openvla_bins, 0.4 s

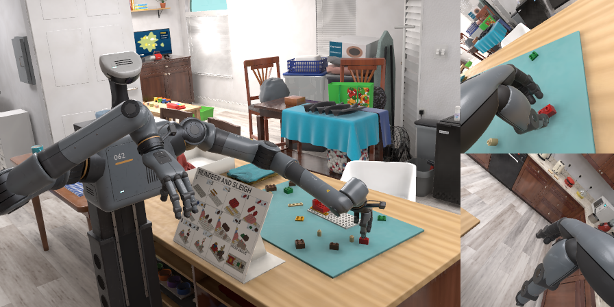R -130 120 1165, 8 95 30, 63 19 -76, 96, tips 17 -13 122, 29 106 123, 6 107 125, -18 107 121. L 475 275 1693, 8 95 30, -41 31 -86, 29, tips 17 -24 123, 26 -70 125, 6 -69 125, -13 -40 66. Base. Camera 862, -8 -95 -30

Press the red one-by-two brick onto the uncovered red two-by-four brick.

128 128 128 128 128 128 255 128 128 128 128 128 128 128 128 128 128 128 128 130 145 133 128 128 128 77 128 128 128 128 128 128 128 128 128 128 128 128 128 128 128
